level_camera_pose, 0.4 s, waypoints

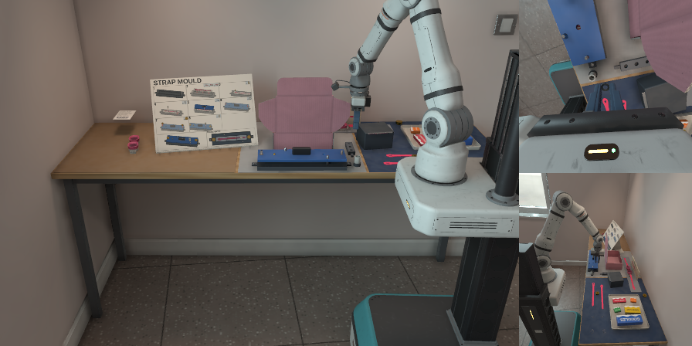R 355 690 1748, 0 100 0, 15 0 99, 15. Base. Camera 839, -1 45 89, 100 1 0
R589673687500600500515500599015 B500500500

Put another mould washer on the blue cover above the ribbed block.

R576684677500600499556500583000
